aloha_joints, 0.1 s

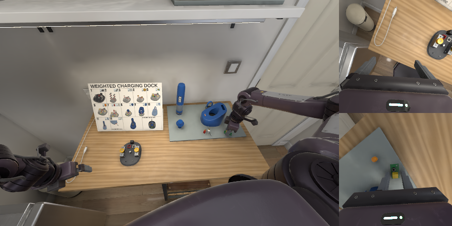R joints 84 83 -114 85 -60 2 49, 374 -534 27, 0 1 -100, -69 73 1, 32. L joints 115 67 -132 127 -62 -15 145, 412 268 136, 24 0 -97, 0 -100 0, 110. Torso joints 867. Base. Camera 127 -33 677, 61 -26 -75, -40 -92 0
[2.013, 1.165, -2.296, 2.224, -1.075, -0.258, 2.535, 1.00, 1.470, 1.446, -1.997, 1.485, -1.047, 0.037, 0.861, 0.29, 0.867, 0.000, 0.000, 0.000]

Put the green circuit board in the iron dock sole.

[2.013, 1.165, -2.296, 2.223, -1.075, -0.258, 2.535, 1.00, 1.470, 1.446, -1.996, 1.485, -1.048, 0.037, 0.861, 0.00, 0.867, 0.000, 0.000, 0.000]
